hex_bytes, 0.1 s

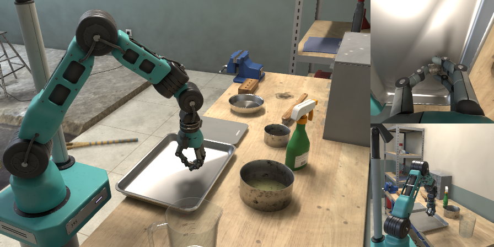R -8 650 960, -1 100 0, 95 1 -31, 19, tips 0 -12 120, 19 7 121, 0 21 125, -19 7 121. Camera 704, -2 47 88, 100 4 0

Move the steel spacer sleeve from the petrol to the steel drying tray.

7F87E6867800800800F6280080080080080E7FF800800800800800800
